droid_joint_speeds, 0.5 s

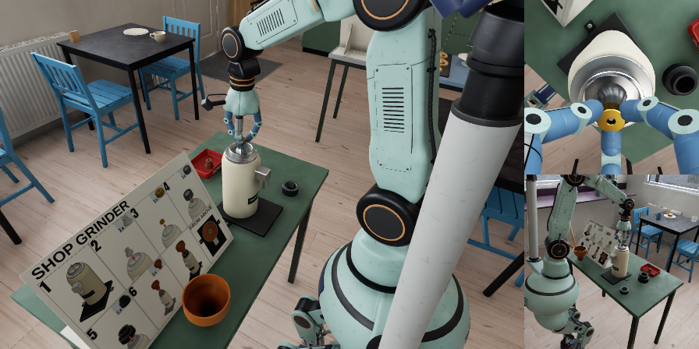R joints 16 4 110 3 58 52, 382 -107 275, -1 0 -100, 35 -94 0, 17, tips 0 -17 145, 14 8 145, -14 8 145. Torso joints 259. Base. Camera 35 508 742, 32 -70 -64, -89 -46 6

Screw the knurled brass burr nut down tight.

[-0.01, 0.00, 0.00, 0.00, 0.00, 2.14, 0.99, 0.000, 0.000, 0.000, 0.000, 0.000, 0.000, 0.000, 0.000, 0.000, 0.000, 0.000, 0.000, 0.000]
